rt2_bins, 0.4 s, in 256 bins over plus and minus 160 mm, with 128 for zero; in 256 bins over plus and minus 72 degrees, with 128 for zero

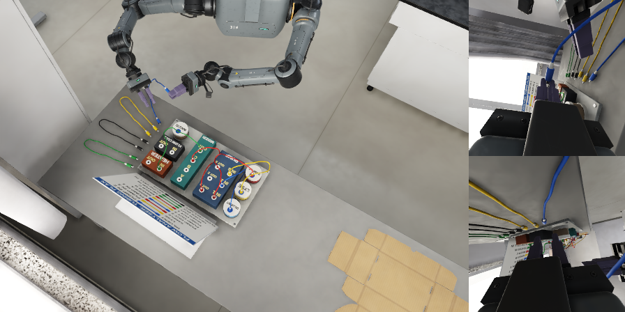R 426 -429 830, 66 49 -57, -60 80 0, 22. L 427 -321 905, 65 -76 0, 0 0 -100, 4. Base. Camera 1330 -77 2249, -42 2 -91, -4 100 4

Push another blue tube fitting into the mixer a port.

0 128 126 118 128 128 127 196 128 128 128 128 128 128 255 128 128 128
